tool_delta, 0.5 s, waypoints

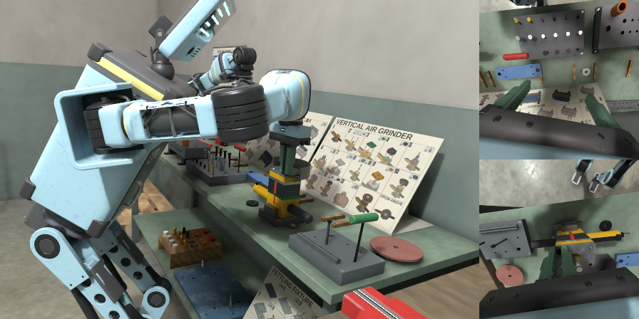R 142 246 925, 0 100 -2, -56 2 83, 11. L 19 152 1435, 2 100 1, -18 0 98, 106. Base. Camera 407, 2 24 97, 100 -7 0

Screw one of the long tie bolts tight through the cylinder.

R500499500500500633489 L500499500 B500500500
